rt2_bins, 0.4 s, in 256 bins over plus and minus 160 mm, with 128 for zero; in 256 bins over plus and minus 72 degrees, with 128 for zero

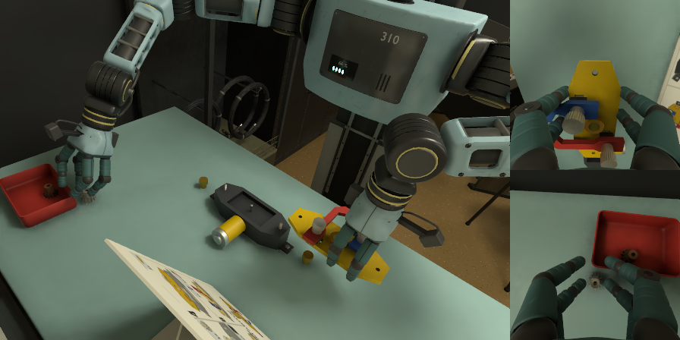R 618 -326 49, 50 4 -87, 7 -100 -1, 26, tips 19 -21 131, 19 21 131, -19 21 131, -19 -21 131. L 401 182 102, -1 -3 -100, 100 -2 -1, 63, tips 19 39 131, 19 -40 131, -19 -41 131, -19 39 131. Base. Camera 796 229 524, -65 -45 -62, -64 76 12

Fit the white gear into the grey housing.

0 128 128 120 128 128 130 221 128 133 128 128 124 128 128 125 128 128 132 128 128 128 128 128 128 128 145 128 128 128 128 128 128 128 128 128 128 128 128 128 128 128
